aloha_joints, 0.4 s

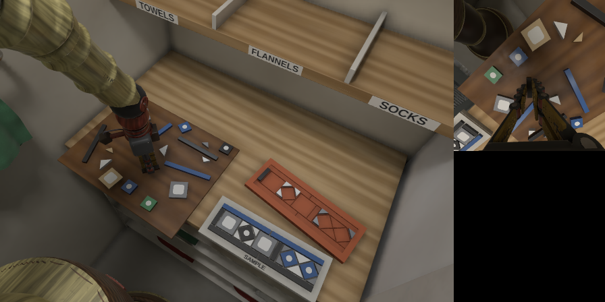R joints -15 14 43 98 0 25 55, 493 126 61, 0 0 -100, 64 77 0, 12. Torso joints 263. Base. Camera 193 -290 845, 49 27 -83, 52 -85 3
[-0.260, 0.248, 0.744, 1.717, 0.007, 0.430, 0.953, 0.09, 0.263, 0.000, 0.000, 0.000]

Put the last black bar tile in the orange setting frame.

[-0.041, 0.274, 0.727, 1.682, 0.014, 0.460, 0.620, 0.07, 0.263, 0.000, 0.000, 0.000]
